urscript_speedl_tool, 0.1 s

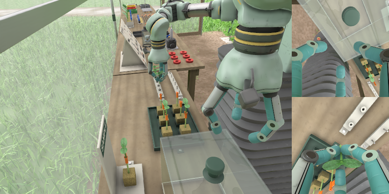R 35 410 798, 0 100 0, 98 0 20, 0, tips 0 -8 146, 8 4 147, -6 3 147. L 153 250 275, 0 100 0, -100 0 -9, 54, tips 0 35 147, 30 -18 147, -31 -17 147. Base. Camera 539, -4 54 84, 100 7 0

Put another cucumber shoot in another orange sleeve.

speedl(in_tool([-0.147, -0.044, -0.042, -0.03, 0.04, -0.71]), a=5) # right
rq_move(255) # right
set_thumb([0.000, 0.000, 0.000]) # right
set_index([0.000, 0.000, 0.000]) # right
set_middle([0.000, 0.000, 0.000]) # right
speedl(in_tool([0.000, 0.000, 0.000, 0.00, 0.00, 0.00]), a=5) # left
rq_move(157) # left
set_thumb([0.000, 0.000, 0.000]) # left
set_index([0.000, 0.000, 0.000]) # left
set_middle([0.000, 0.000, 0.000]) # left
set_base([0.000, 0.000, 0.00])
